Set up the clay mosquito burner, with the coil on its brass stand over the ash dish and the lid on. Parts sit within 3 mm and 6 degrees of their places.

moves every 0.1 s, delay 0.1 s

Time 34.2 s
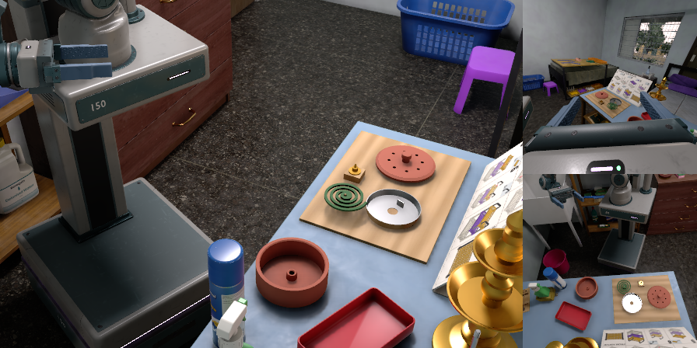C538 R441618476596508525527477406110e379546518

hold
R504502501501501501500
R511504502501503503493
R521508504502506506500
R531512506504509510494
R538515508505511512500
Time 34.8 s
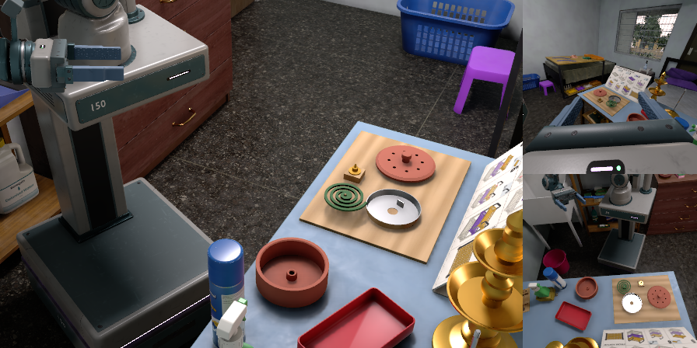C538 R448621477597513520522481404097e382544519

R541516508505512512495
R541516508505512513500
R541516508506512513494
R541516509505512513500
R541517509505513513495
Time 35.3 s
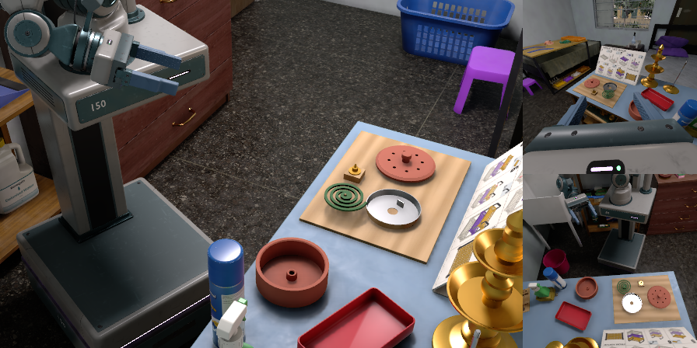C538 R469629482594535502504494400086e396536526

R540517509505513513500
R540516509506512513494
R540516509506512513500
R540516509505513513495
R540516509505513513500
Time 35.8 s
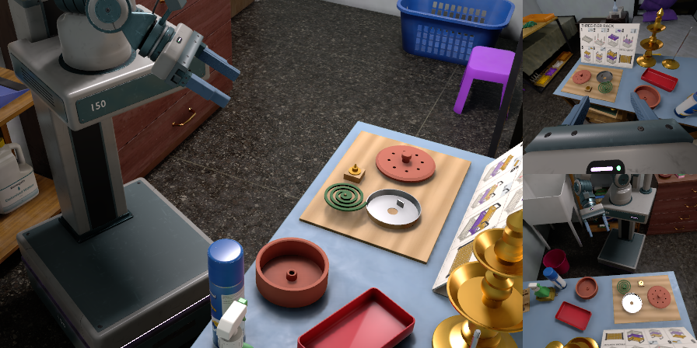C538 R493639488579559485479502402070e412532533

R540515509505512513494
R536514508505511511500
R530512508504510510500
R526511507504509509495
R525510507503508509500
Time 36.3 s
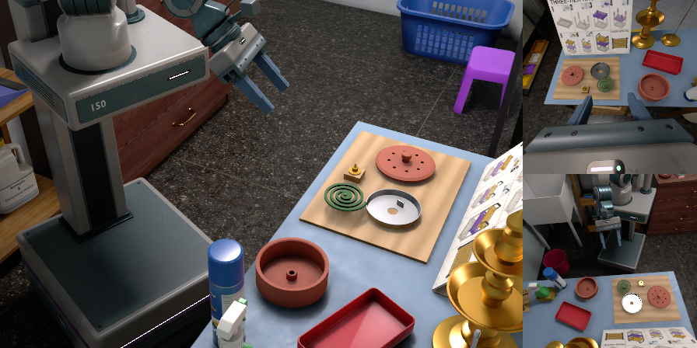C538 R509646492563574477462504408059e422533532

R525510506503508508500
R525510507503508508500
R527511508504508509494
R531512510505509510500
R531511510504510510500e537512507
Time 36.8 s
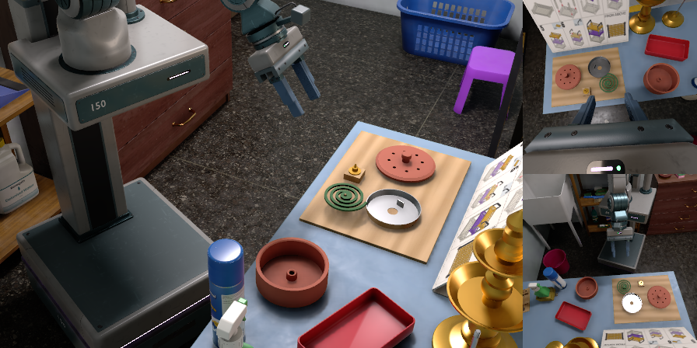C538 R523652496547585475448503415053e441536537

R526509508503508508500e528512501
R517506504502506506497e518510497
R510504503e510507496
R505502502501502502500e504503496
R502501501e501502496
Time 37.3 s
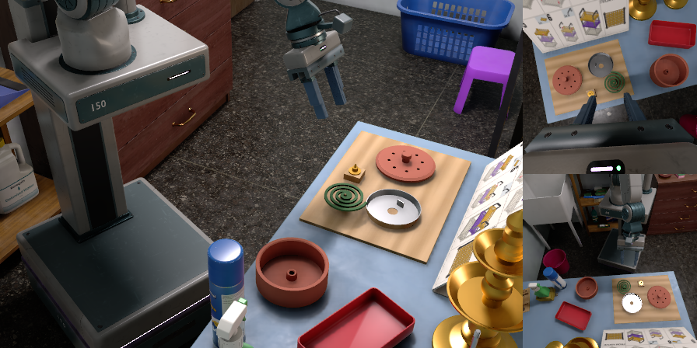C538 R533656499534590474439500421050e454541538

R501500500500500500500e499501497
Re498500497
hold
hold
hold
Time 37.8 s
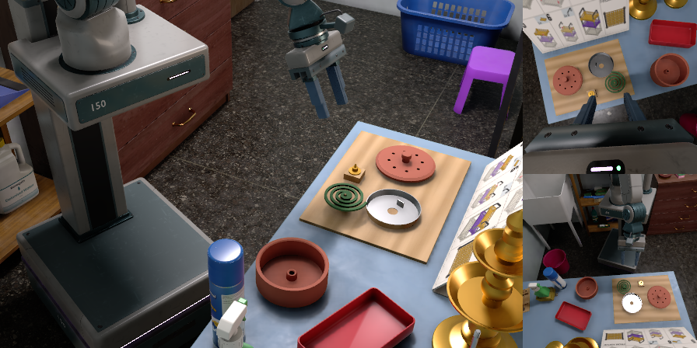C538 R533656499533591474438500421050e454542536

R507506497500501500497e507506494
R516512495501503501500e515513488
R528520491501505501493e527522486
R536526488501507501485e536529487
R541530487502508502500e541536487
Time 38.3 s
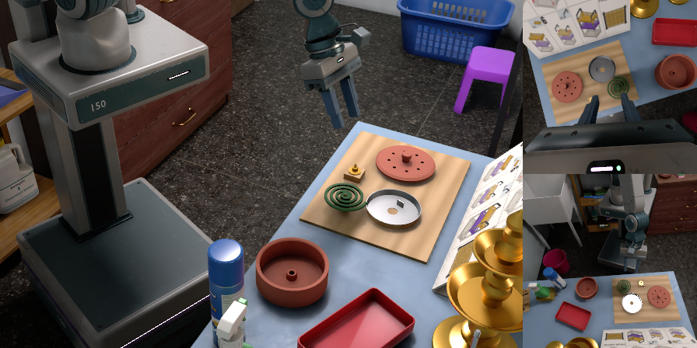C538 R542662497531591473434500425032e460547532

R543532487502508502493e540541487
R543534488502508502500e537547483
R540537488501508501500e534550484
R534542489501506500500e531549489
R526544492
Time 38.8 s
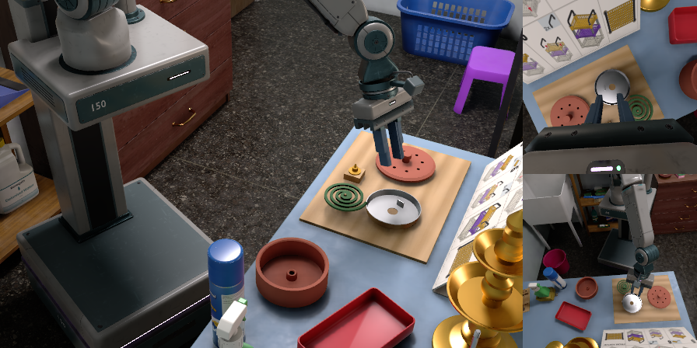C538 R564681490523593473424500435025e480570524

R515540496
R506532499
R501520500
R499511499500500500500
R499505500
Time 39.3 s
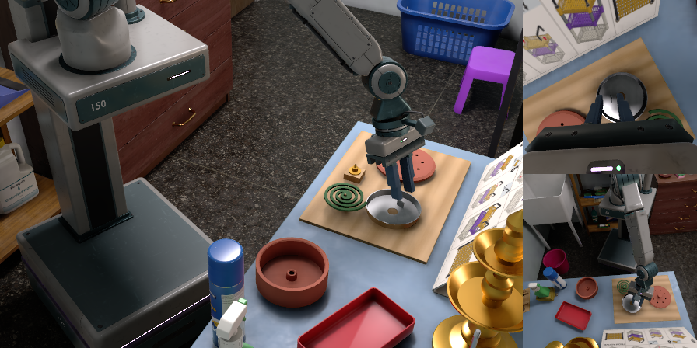C538 R569697489523593473423500436025e489587522

R500502500
hold
hold
hold
R500501500500500500488
R500503500
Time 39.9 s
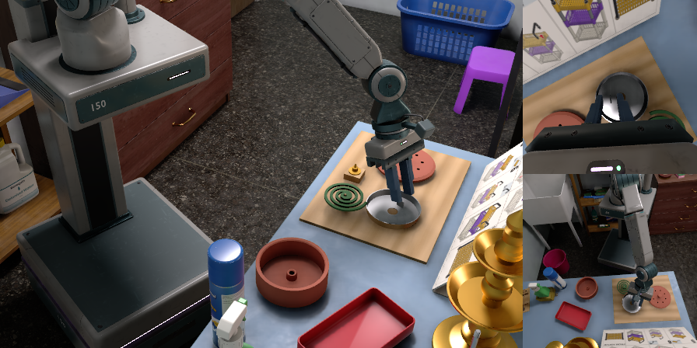C538 R569698489523594473423500436025e490588521

R499505500
R499505500
R500506500
R500506500
R500506500
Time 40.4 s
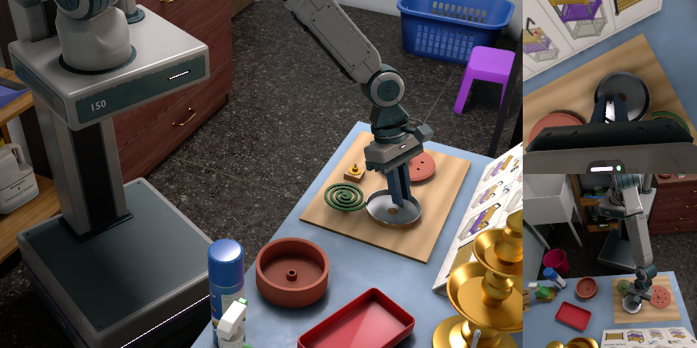C538 R569702489523594473423500436013e490590521

R500505500
R500505500
R500505500
R500504500
hold
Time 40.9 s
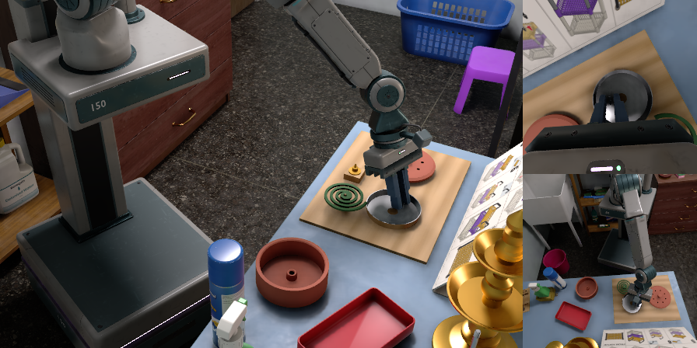C538 R569704489523593473423500436013e491591521

hold
R500503500500500500487
hold
hold
hold
hold
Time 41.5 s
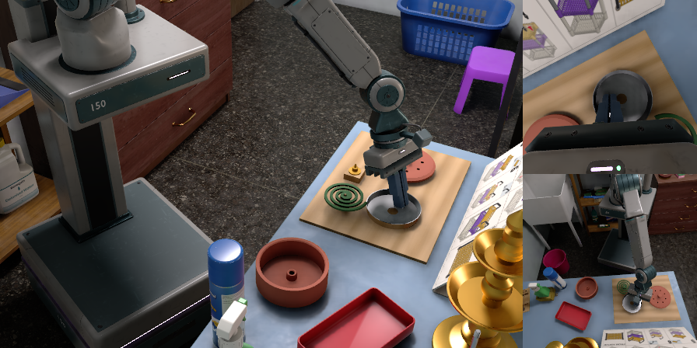C538 R569704489523593473423500436001e491591521

hold
R502498500
R504492500
R504479499
R501468499
R498463498
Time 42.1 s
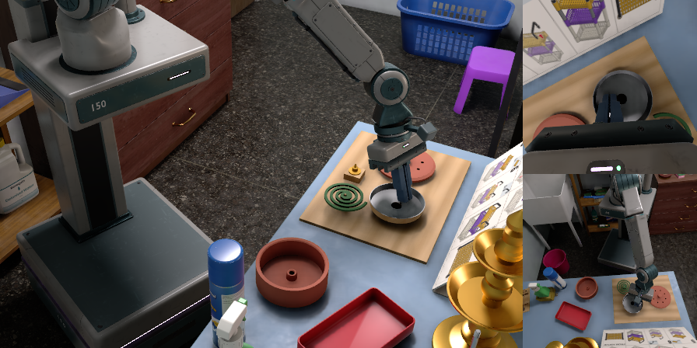C538 R570698488523593473423500436001e490589521

R494465495
R484471487
R472479478e480475492
R463487470
R460493467
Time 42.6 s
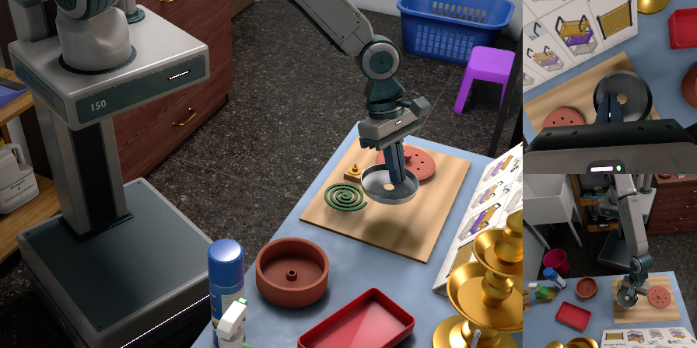C538 R562683482523593473423500436001e482577519

R458497466
R458499466
R458500467
R458501467
R458501466
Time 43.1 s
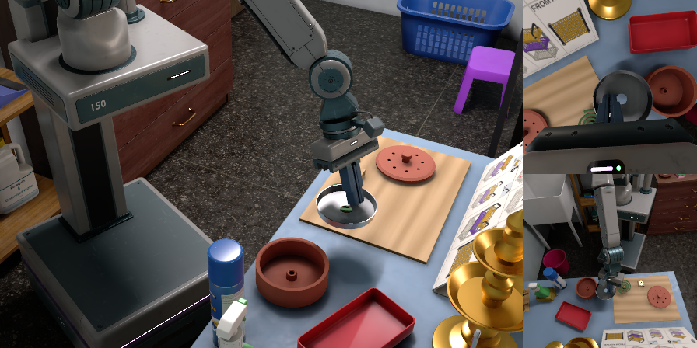C538 R540682464523593473423500436001e468569509

R459502466
R461507468
R464513471
R473518479
R485519487
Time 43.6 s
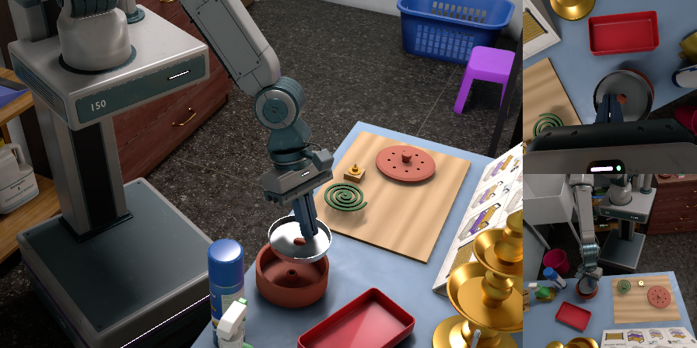C538 R520686447523593473423501436001e454569498

R494514495
R498509498
R500504500
hold
R500500500
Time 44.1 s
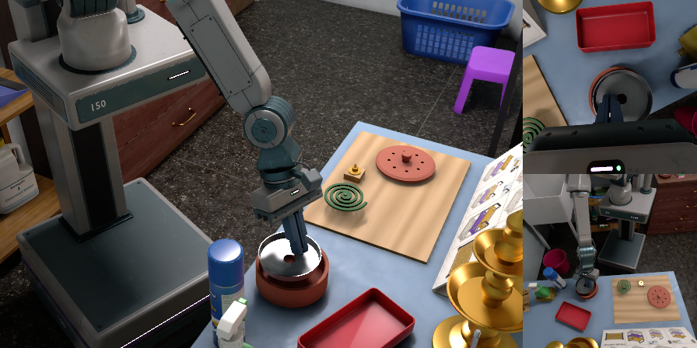C538 R518692445523593473423500436001e454573494

hold
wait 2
R502506501e508504502
R503514501
R503519500
R501518500
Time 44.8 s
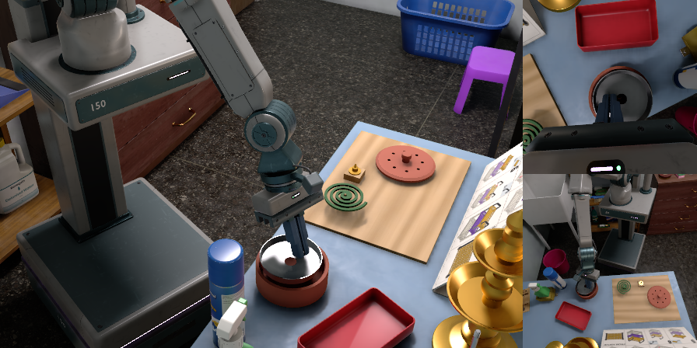C538 R518695445523593473423500436001e456574495

R500515500
R500512500
R500509500
R500507500
R500504500
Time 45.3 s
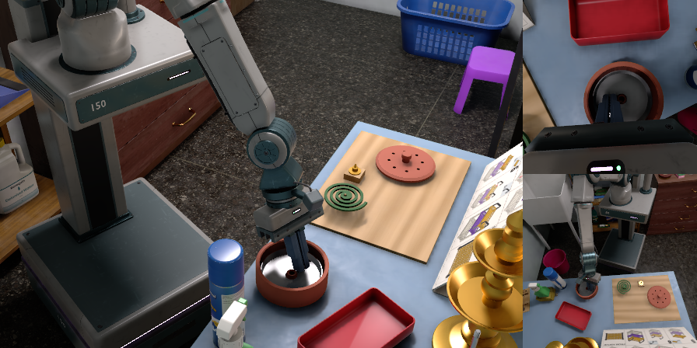C538 R519702445523593473423500436001e460579494

hold
hold
R500501500500500500511
R501501501
R501501501
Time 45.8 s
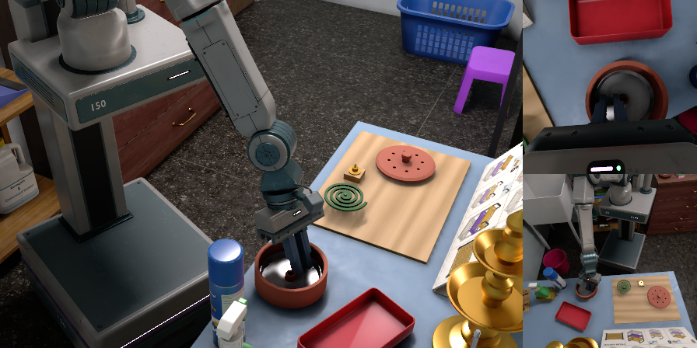C538 R519703445523593473423500436012e460580494

R502501502
hold
hold
R501492501
R501482501
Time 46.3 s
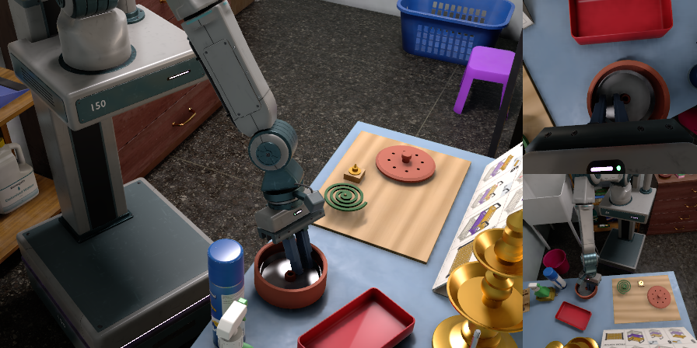C538 R519703445523593473423500436013e461580494

R501468500
R500462502
R503464508
R508471518500499501503
R516480532500495501500
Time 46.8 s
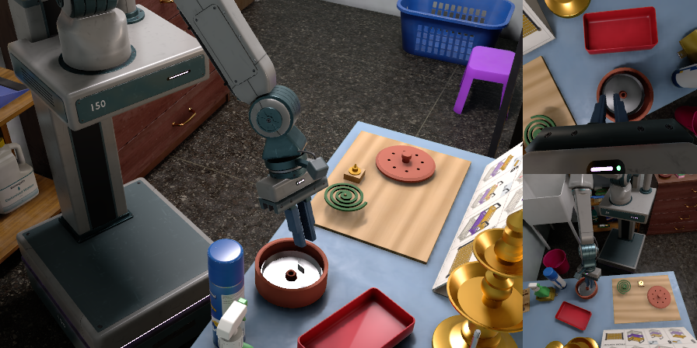C538 R520687448523593473423500436012e455570497

R521487544500490500500
R523494550500487500500
R524498551501487501505e514491520
R524500551501487501500
R524500550500487500503
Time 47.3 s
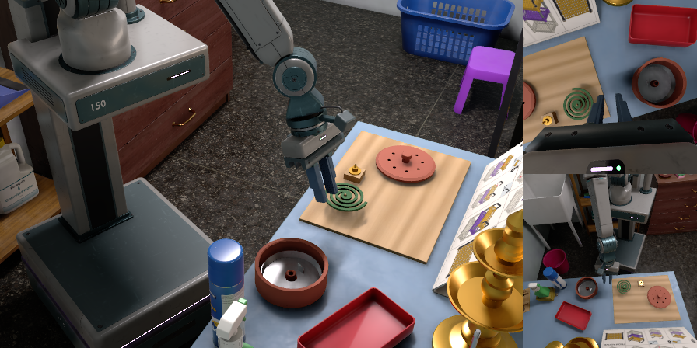C538 R531682472527594478437500422020e459563507

R523500550500487500500
R523500551501487501503
R523502551501487501500
R523505549500487500500
R521512546500489500500
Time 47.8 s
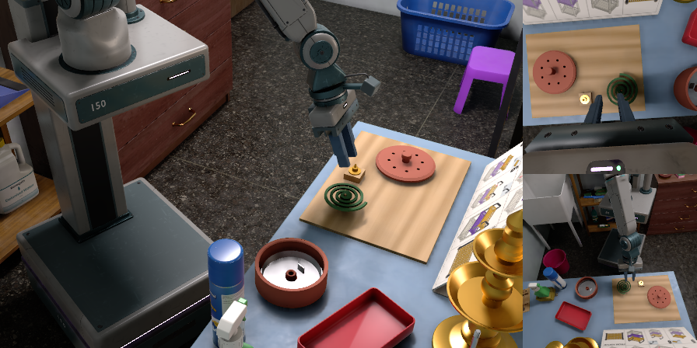C538 R543682498531594485457499410026e467561516

R518519540501493500500
R512523525
R505523512500499500500
R501517503
R500510501
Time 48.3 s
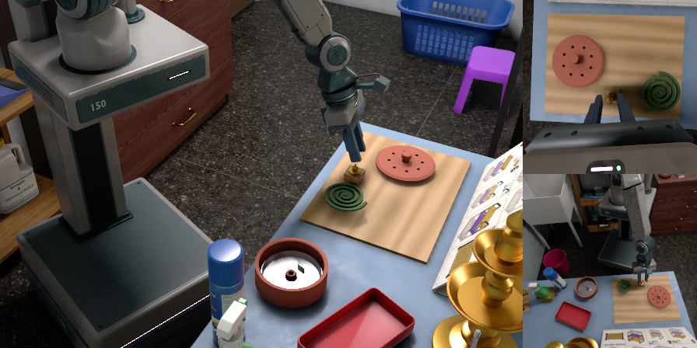C538 R550693513531594488466500406026e477566524

R500504499
hold
hold
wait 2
R499506499500500500491
R498512497
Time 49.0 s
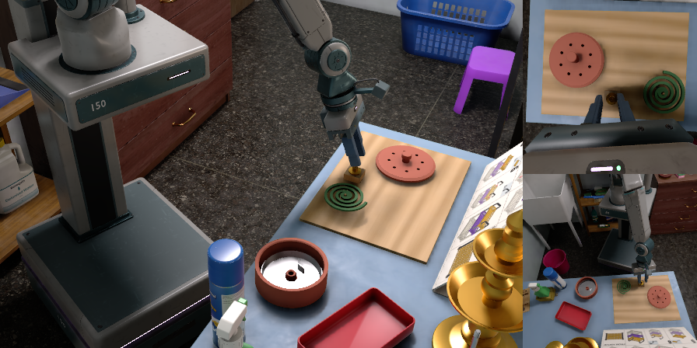C538 R550694513532594488466500406026e479568525

R499515498
R500512499
R500507500
hold
hold
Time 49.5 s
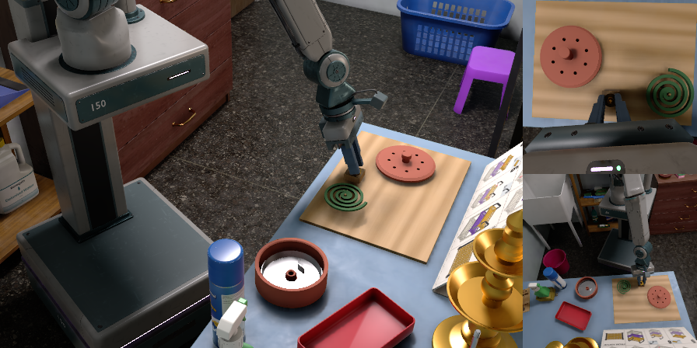C538 R549700512532594488466500406017e482571525

R499502499500500500489
hold
R499502500
hold
R499502500500500501495
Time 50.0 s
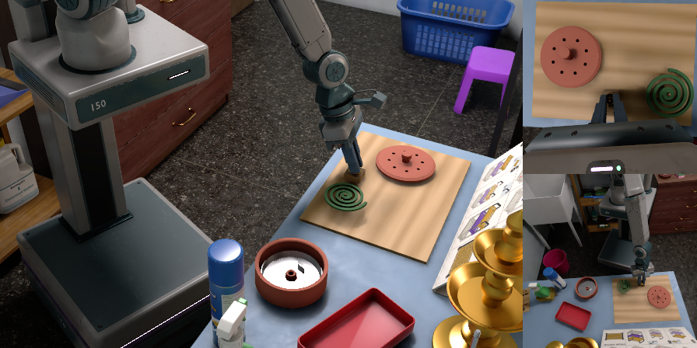C538 R549700512532594488466500406011e482571525

hold
hold
R499493500
R499483500
R500471499e484483497
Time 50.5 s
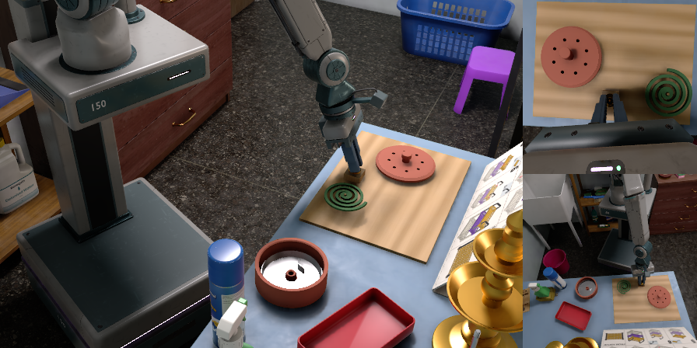C538 R549698512531594488466500406011e481571525

R499464498e480480496
R495466491e476481489
R489472479500501500500e475486483
R483481466500505500500
R479488457500510500500
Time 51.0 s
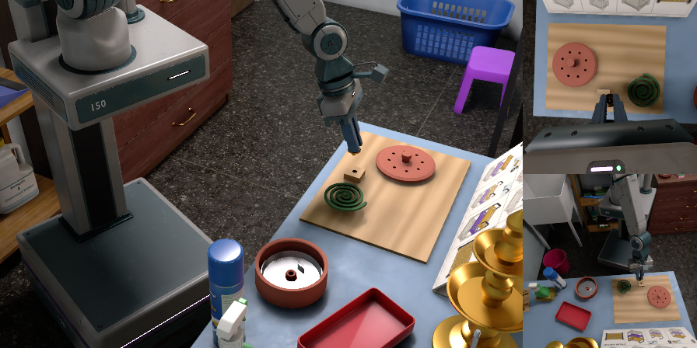C538 R546682506531594488465500406011e471562520

R476495452500512500500
R475498450500512500500
R475499451500512500500
R476500451500512500500
R476500451500512500500
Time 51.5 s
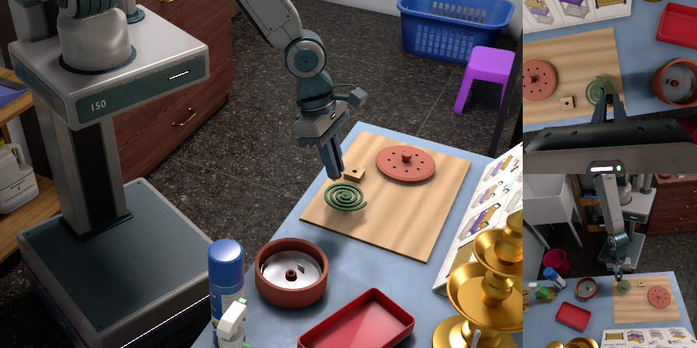C538 R534680481528594482445500416011e460560511

R475500451500512500500
R474500451499512500500
R475501452499512500500
R476505452500511500500e490511484
R476511454500510500500e492514482
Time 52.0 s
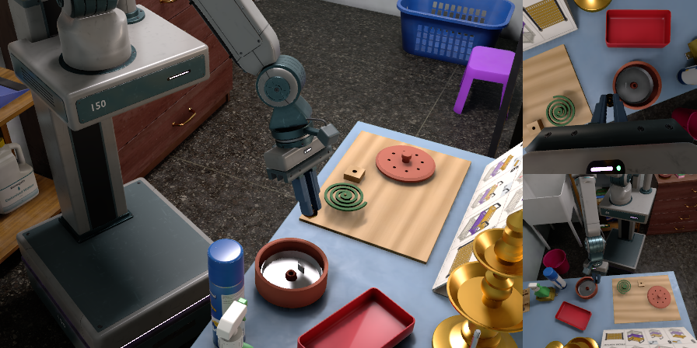C538 R521680455523594476428500430011e452563501

R481519463499507500500e495518482
R487525475e499520484
R494528488e505519489
R498525496e508515493
R501517500e508510497
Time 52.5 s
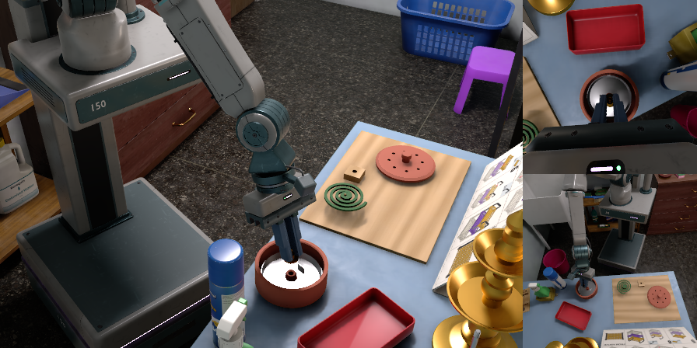C538 R514692440521594474423499436011e451573492

R501510500e505506499
Re502503500
R499502500
hold
hold
hold
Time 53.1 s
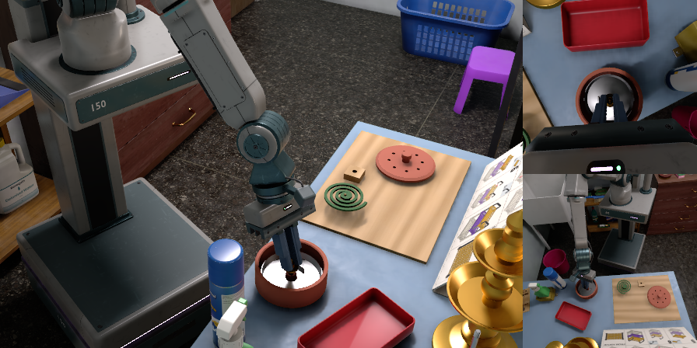C538 R514696440521594473423499436011e453576491

R500500501
R501502502
R501504502
R501505501
R500505500
R500505500
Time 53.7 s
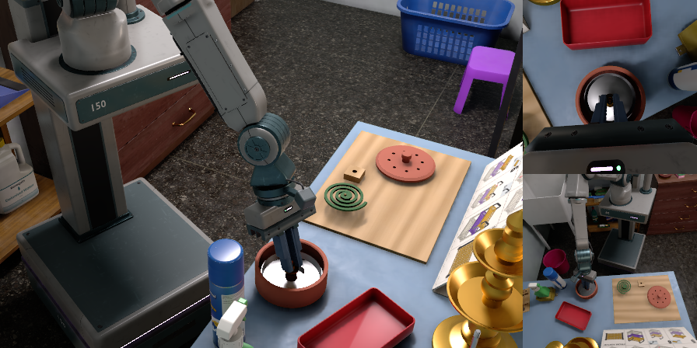C538 R514698441521594473423499436011e454577491

R500506500
R500506500
R500504500501500500510
R499503501501500500508
hold
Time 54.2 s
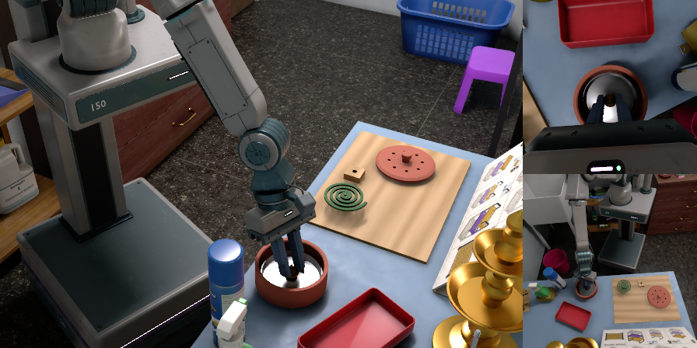C538 R515700441521594474423500436020e454579491

hold
hold
hold
R500494500
R500484501
R500471501e492481507
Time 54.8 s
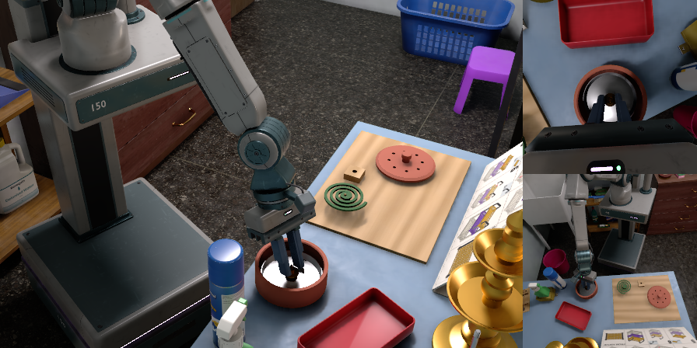C538 R515698441521594474423500436019e454578491

R501465504500500500505
R508468513
R515475525500500500519
R523484538500501500500
R527491544500502500520
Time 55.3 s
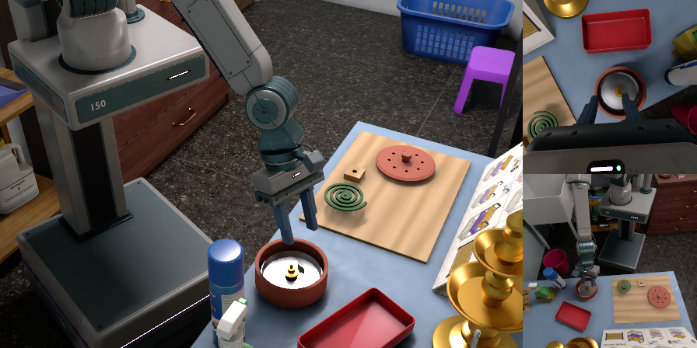C538 R519683448522594474423500436043e452568497

R528496547500503500500
R528499547500503500520
R527501547500502500500
R527504546500502500509
R526511543500502500500e529504532
